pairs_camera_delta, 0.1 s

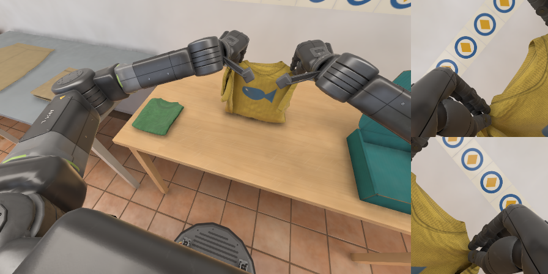R 283 -214 505, 20 0 98, -7 -100 2, 0, tips 16 39 125, 22 51 126, 2 49 126, -13 47 121, -28 49 110. L 109 -259 541, 21 1 98, -53 84 11, 0, tips 16 -37 125, 22 -51 126, 6 -48 126, -13 -47 122, -28 -49 109. Base. Head 18 51. Camera 566, -2 -59 -80

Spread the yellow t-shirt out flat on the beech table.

R: position x=-2 y=+15 z=+3 rotation rx=-0.7 ry=+0.0 rz=+0.0 grip=+1 thumb thumb_x=+3 thumb_y=+33 thumb_z=-17 index index_x=-3 index_y=-19 index_z=-9 middle middle_x=+3 middle_y=-10 middle_z=-6 ring ring_x=+0 ring_y=+0 ring_z=+0 little little_x=+0 little_y=+0 little_z=+0 | L: position x=-3 y=+15 z=+3 rotation rx=-0.5 ry=-0.2 rz=+0.5 grip=+1 thumb thumb_x=+3 thumb_y=-33 thumb_z=-16 index index_x=-3 index_y=+20 index_z=-9 middle middle_x=+0 middle_y=+10 middle_z=-6 ring ring_x=+0 ring_y=-1 ring_z=+0 little little_x=+0 little_y=-1 little_z=+0 | base forward=+0 left=+0 turn_left=+0.0
